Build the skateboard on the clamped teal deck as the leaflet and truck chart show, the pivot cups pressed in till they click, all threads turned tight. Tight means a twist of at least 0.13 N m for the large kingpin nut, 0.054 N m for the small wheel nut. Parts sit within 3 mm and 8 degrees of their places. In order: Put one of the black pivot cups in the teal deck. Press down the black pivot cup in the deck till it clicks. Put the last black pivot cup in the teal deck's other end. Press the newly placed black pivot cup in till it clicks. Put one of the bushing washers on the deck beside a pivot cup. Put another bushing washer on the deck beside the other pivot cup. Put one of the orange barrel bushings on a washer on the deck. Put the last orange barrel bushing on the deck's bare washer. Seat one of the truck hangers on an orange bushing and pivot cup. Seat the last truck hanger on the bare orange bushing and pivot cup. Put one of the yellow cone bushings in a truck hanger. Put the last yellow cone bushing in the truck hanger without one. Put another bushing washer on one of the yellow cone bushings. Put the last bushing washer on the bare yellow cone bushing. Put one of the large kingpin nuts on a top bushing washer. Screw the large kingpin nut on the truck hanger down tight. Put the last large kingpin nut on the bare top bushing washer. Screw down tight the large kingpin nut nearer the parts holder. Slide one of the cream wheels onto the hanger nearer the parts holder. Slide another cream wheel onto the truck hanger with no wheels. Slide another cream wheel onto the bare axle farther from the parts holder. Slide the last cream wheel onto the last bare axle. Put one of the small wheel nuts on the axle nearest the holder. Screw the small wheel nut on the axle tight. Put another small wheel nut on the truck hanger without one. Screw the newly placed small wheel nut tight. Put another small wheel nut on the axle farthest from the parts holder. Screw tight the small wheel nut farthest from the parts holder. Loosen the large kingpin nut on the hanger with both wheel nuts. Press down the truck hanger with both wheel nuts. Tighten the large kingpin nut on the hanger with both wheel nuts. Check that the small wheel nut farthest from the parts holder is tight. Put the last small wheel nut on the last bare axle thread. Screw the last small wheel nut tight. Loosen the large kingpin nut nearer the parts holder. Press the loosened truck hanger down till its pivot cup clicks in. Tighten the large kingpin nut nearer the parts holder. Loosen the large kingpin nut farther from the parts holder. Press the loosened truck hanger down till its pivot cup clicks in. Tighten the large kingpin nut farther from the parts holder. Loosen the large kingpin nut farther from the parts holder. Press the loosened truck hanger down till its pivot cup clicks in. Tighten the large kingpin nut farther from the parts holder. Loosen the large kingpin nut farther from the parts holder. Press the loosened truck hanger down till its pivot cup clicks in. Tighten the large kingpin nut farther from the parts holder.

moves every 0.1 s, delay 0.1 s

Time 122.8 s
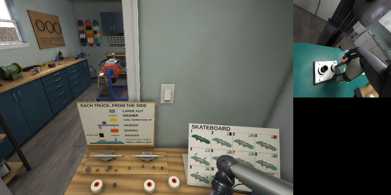C525 R558639303506599484430493429024t514514591i514564591m505537567r491534555e602579267 E500525

R499471499m501499496
Rm501499495
hold
Rm500500498
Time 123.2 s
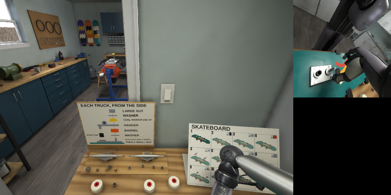C525 R558630303506599484430493429024t514514591i514564591m505536564r491534555e603576265 E500525

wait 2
Rt500499503i500503505m500500504
Rt501493510i501511512m499504519
Rt502483513i502519513m499524537
Rt501478509i504520507m500544537
